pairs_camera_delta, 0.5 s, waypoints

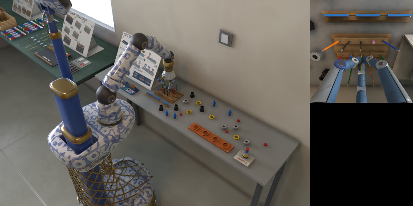R 95 -105 2035, 4 76 65, -26 -62 74, 0, tips 0 -7 146, 6 3 146, -7 4 146. Base. Camera 2099, -4 -75 -66

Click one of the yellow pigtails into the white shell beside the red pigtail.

position x=+0 y=-6 z=-5 thumb thumb_x=+0 thumb_y=+8 thumb_z=-4 index index_x=-10 index_y=-6 index_z=-6 middle middle_x=+10 middle_y=-6 middle_z=-6 | base forward=+0 left=+0 turn_left=+0.0
